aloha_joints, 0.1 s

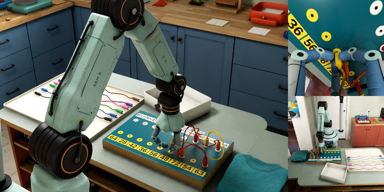R joints 9 21 121 3 29 48, 385 -65 859, 0 0 -100, 51 -86 0, 12, tips 0 -14 133, 12 8 133, -13 6 133. Torso joints 248. Base. Camera -538 -620 1669, 71 51 -49, 57 -82 -2
[0.157, 0.373, 2.109, 0.046, 0.500, 0.838, 0.08, 0.000, -0.014, 0.133, 0.012, 0.008, 0.133, -0.013, 0.006, 0.133, 0.248, 0.000, 0.000, 0.000]

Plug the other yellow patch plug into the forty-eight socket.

[0.163, 0.379, 2.102, 0.049, 0.502, 0.830, 0.00, 0.000, -0.013, 0.133, 0.007, 0.007, 0.131, -0.005, 0.005, 0.129, 0.248, 0.000, 0.000, 0.000]
